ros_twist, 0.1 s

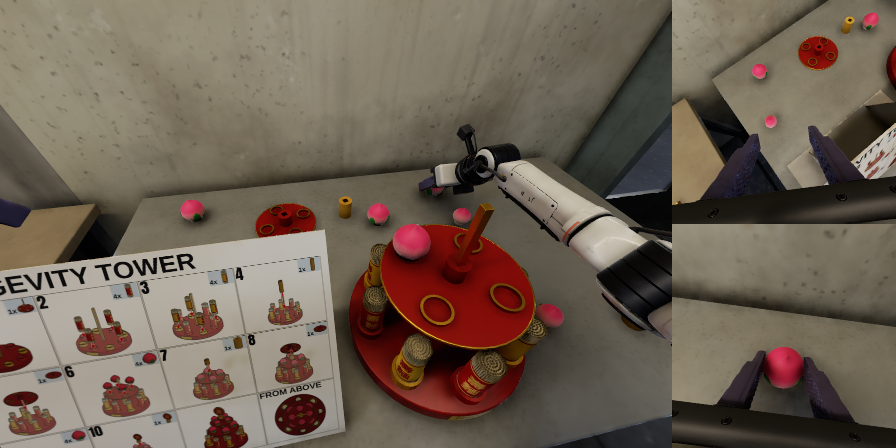R 792 -278 28, 69 12 -71, 16 -99 -1, 54. L 391 397 290, 43 -15 -89, -34 -94 0, 71. Base. Head 0 44. Camera 152 0 491, 72 0 -69, 0 -100 0

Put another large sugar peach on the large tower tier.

right_twist: {linear: {x: -0.010, y: 0.004, z: 0.120}, angular: {x: 0.00, y: 0.04, z: 0.13}}
right_gripper: {position: 0.044}
left_twist: {linear: {x: 0.000, y: 0.000, z: 0.000}, angular: {x: 0.00, y: 0.00, z: 0.00}}
left_gripper: {position: 0.071}
cmd_vel: {linear: {x: 0.000, y: 0.000}, angular: {z: 0.00}}
head: {pan: 0.00, tilt: 0.00}
